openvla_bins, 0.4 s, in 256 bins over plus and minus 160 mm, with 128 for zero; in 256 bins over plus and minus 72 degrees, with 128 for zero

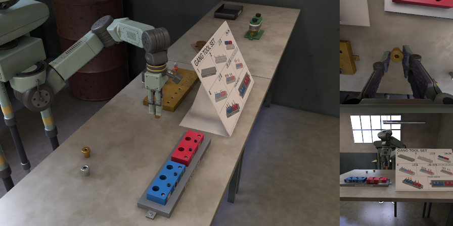R -43 -19 1164, 0 83 56, -33 53 -78, 26. Base. Camera 767, -1 -83 -56

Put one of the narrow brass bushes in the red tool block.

188 160 95 129 135 132 0 128 128 128
